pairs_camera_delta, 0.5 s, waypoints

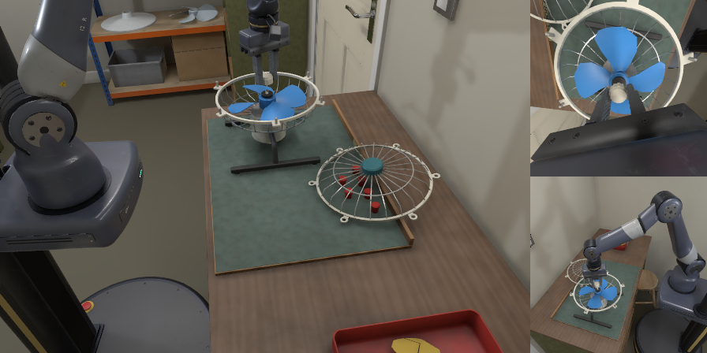R 3 -245 982, 4 77 64, -83 39 -40, 31. Base. Camera 1465, -4 -77 -64

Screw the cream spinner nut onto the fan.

position x=+0 y=+12 z=+9 grip=-30
